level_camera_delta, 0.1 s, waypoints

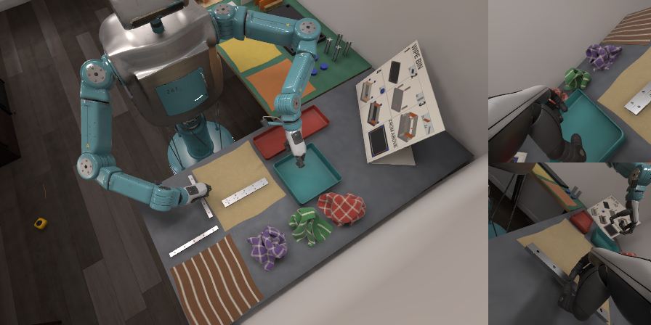R -217 993 336, 0 100 0, 86 0 52, 3, tips 18 34 106, 18 61 107, 7 44 63. L 142 898 455, 0 100 0, -45 0 89, 32, tips 15 -15 109, 15 -79 109, 6 -44 74. Base. Camera 1781, -4 90 44, 100 5 0

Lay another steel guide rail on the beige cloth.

R510495500500510500497t500503498i501497498m500500500 L500501500t500500500i500500500m500500500 B500500500
